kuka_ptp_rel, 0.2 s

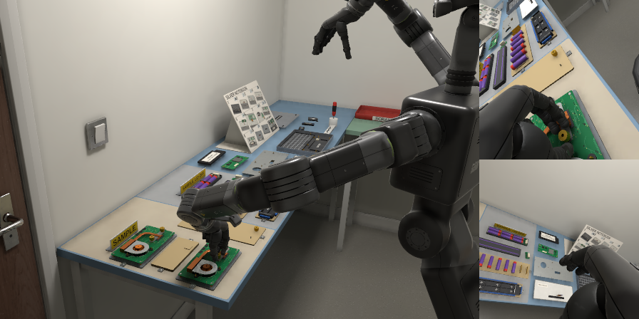R joints 128 15 -72 92 -88 108 -102, 370 8 551, 0 0 -100, 100 0 0, 96, tips 15 -12 123, 21 106 124, 4 106 125, -13 107 122, -28 104 102. L joints 62 79 -91 78 134 -54 -90, 373 466 38, -2 0 -100, -41 91 0, 19, tips 15 -30 124, 24 -64 125, 6 -64 125, -10 -41 64, -22 -40 58. Torso joints 386. Base. Camera -378 1147 725, 65 -66 -37, -70 -71 3

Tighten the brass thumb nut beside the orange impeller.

L: PTP_REL {A1 -1.06, A2 4.01, A3 -0.86, A4 7.85, A5 -6.38, A6 13.28, A7 18.72}
L: GRIP(18.2)
L: SET_ring({ring_x 0.0, ring_y 0.1, ring_z 1.2})
